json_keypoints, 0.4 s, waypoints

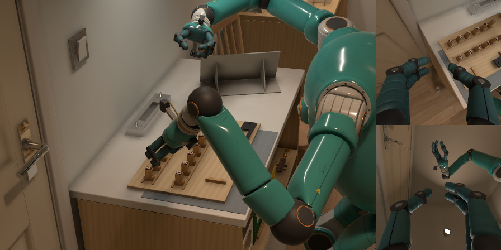R 470 40 312, -9 100 -2, -95 -9 -28, 24, tips 0 -21 145, 12 20 147, -12 20 147. L 472 369 180, 50 -36 -79, -58 -81 0, 38, tips 0 28 145, 12 -27 146, -12 -27 146. Base. Camera 119 1546 943, 21 -85 -49, -97 -22 -4
{"right": {"points": [480.7, -79.2, 314.0, 491.4, 42.3, 318.4, 448.9, 38.4, 305.8], "thumb": [0.0, -21.2, 145.4], "index": [11.5, 20.3, 146.6], "middle": [-11.5, 20.3, 146.6]}, "left": {"points": [411.4, 411.9, 273.9, 455.0, 345.5, 179.5, 488.7, 392.4, 179.7], "thumb": [0.0, 28.0, 145.3], "index": [11.5, -26.8, 146.3], "middle": [-11.5, -26.8, 146.3]}, "base": [0.0, 0.0, 0.000]}

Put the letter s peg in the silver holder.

{"right": {"points": [489.9, -57.0, 317.4, 514.2, 62.5, 322.2, 469.3, 63.1, 324.9], "thumb": [0.0, -21.2, 145.8], "index": [11.5, 20.8, 146.8], "middle": [-11.5, 20.8, 146.8]}, "left": {"points": [411.4, 411.9, 274.0, 454.8, 345.3, 179.5, 488.8, 392.6, 179.8], "thumb": [0.0, 27.9, 145.4], "index": [11.5, -26.8, 146.1], "middle": [-11.5, -26.8, 146.1]}, "base": [0.0, 0.1, 0.000]}
